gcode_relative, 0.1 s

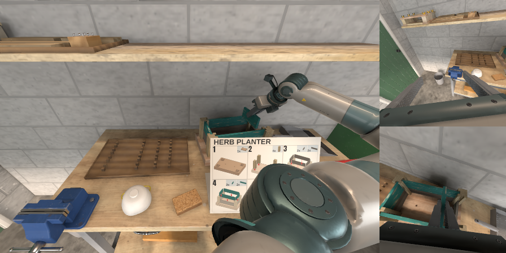R 297 -760 1113, 52 -33 -79, -54 -84 0, 11. L 331 328 1397, 76 -34 -55, -42 -91 -2, 128. Base. Head -49 35. Camera 109 -67 1489, 54 -61 -57, -75 -66 0

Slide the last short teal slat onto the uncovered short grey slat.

T1 G91 G1 X-8.5 Y-17.4 Z1.8 A0.6 B0.0 C-1.0 S0.1
